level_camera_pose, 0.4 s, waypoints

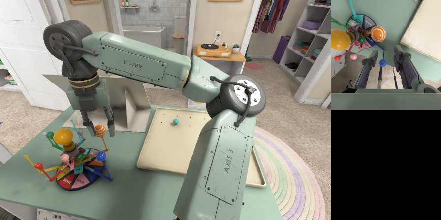R -189 321 327, 0 100 0, 97 0 24, 42. Base. Camera 531, 0 61 79, 100 0 0
R453580332500600500597500524042 B500500500

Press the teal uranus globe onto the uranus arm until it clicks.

R485581358500600499599500513042
